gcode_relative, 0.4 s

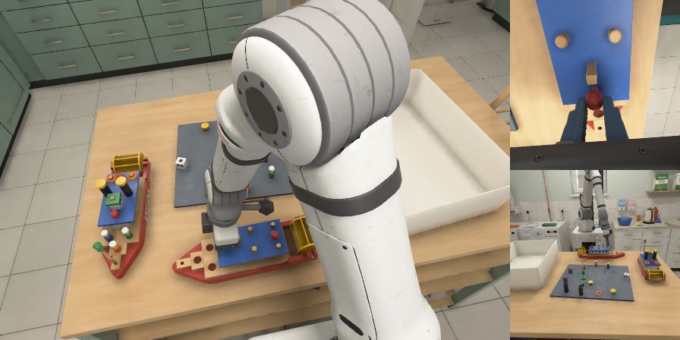R 385 204 107, 0 17 -99, -100 -1 0, 18. Base. Camera 49 156 796, 60 -8 -79, -18 -98 -5

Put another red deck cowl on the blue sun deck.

G91 G1 X0.1 Y0.3 Z-7.9 A0.0 B0.0 C0.0 S0.0
